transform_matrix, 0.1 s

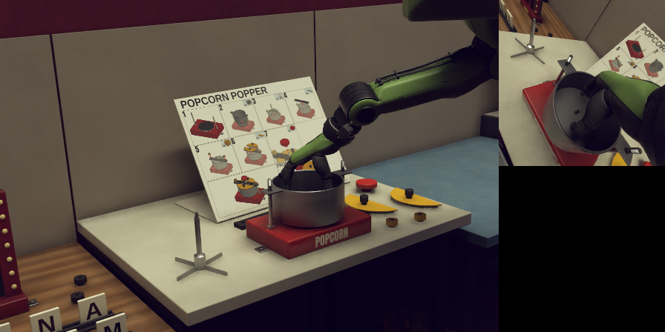R 292 -311 89, -1 0 -100, 95 -31 -1, 69, tips 15 11 124, 21 92 127, 4 97 125, -12 103 121. Base. Camera 203 945 528, 16 -95 -28, -99 -15 -5
matrix: 0.309 0.951 -0.007 0.292 0.951 -0.309 0.001 -0.311 -0.001 -0.007 -1.000 0.089; gripper: 0.069; thumb: 0.015 0.011 0.124; index: 0.021 0.092 0.127; middle: 0.004 0.097 0.125; ring: -0.012 0.103 0.121
base: 0.000 0.000 0.000

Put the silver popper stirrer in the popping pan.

matrix: 0.311 0.950 -0.009 0.289 0.950 -0.311 0.001 -0.308 -0.002 -0.009 -1.000 0.088; gripper: 0.044; thumb: 0.016 0.013 0.123; index: 0.021 0.087 0.127; middle: 0.004 0.093 0.125; ring: -0.012 0.101 0.122
